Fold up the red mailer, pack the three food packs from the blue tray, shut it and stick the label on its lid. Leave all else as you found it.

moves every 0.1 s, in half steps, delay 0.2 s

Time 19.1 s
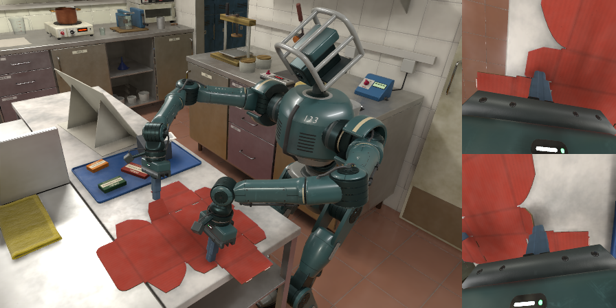C531 R444684481501596471436523573000e460623568 L493692424486598489438500578000e573624418

R543528442507502505500
R540534450
R525544467
R513540480 L503514499
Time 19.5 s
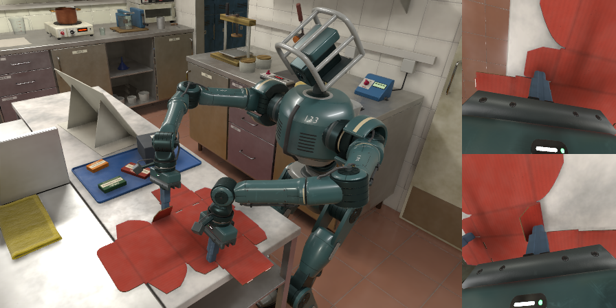C531 R454687468500596473436520574000e463622557 L493692424486598489437499578000e573624418

R504526491 L507500494
L510486487
L515482470
L520486454
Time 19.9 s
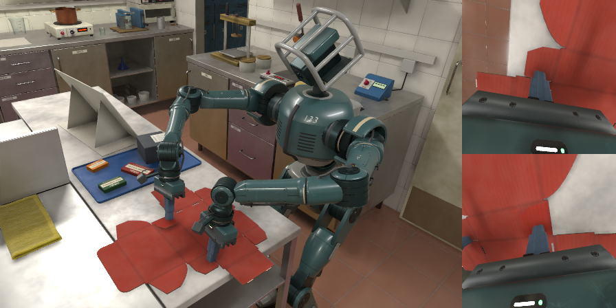C531 R456691465499596473436520574000e464625553 L493692424486598489438500578000e573624418

L519500452
L514510463
L507522479
L501526492
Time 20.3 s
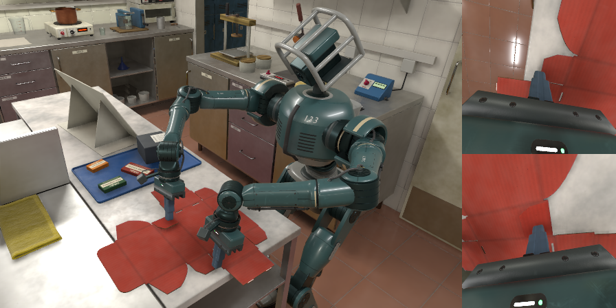C531 R456691465499596473436520574000e464625553 L497690415486598490438500578000e578623416

L494520504
L488508512
L484506517
L483506519
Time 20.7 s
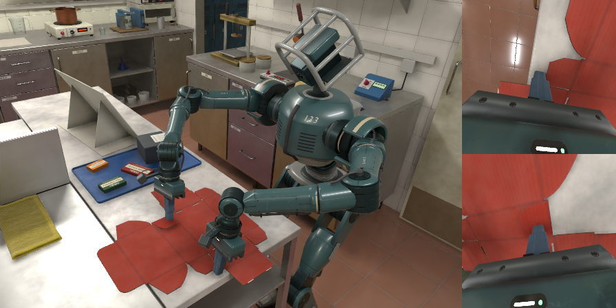C531 R456691465499596473436520574000e464625553 L498693414486598489437500578000e579625416

L484506517
L485504515
L485496515
R503516497 L486488516507504505500
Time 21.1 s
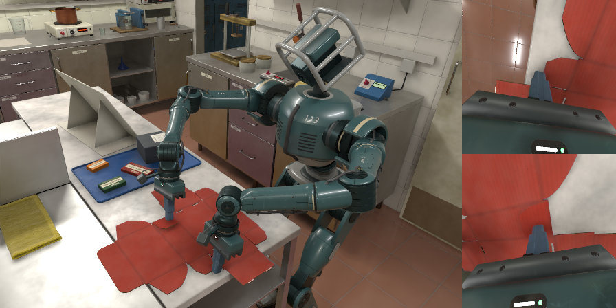C531 R456691465499596473436520574000e464625553 L497693415488598488437501577000e577625417

L483476519514504513500
L481468522521506518500
L477468527526508520500
L475474533528508521500
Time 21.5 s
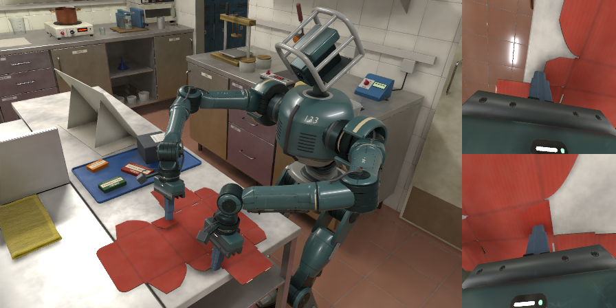C531 R456691465499596473436520574000e464625553 L496691415485598491437498578000e578624416

L470482539523506517500
L465494546513504510500
L455510557502502501500
L454516556493500495500
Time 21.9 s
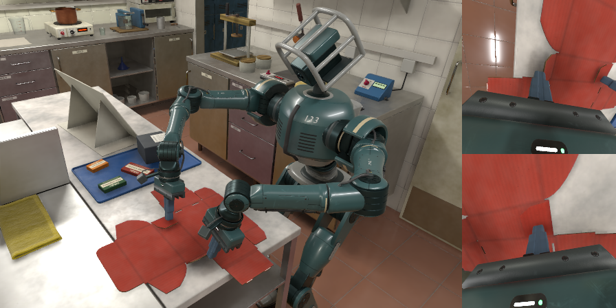C531 R456691465499596473436520574000e464625553 L492682420472596508442476578000e582625414

L456524555e442494527
L461536549
L473540532
L484540517
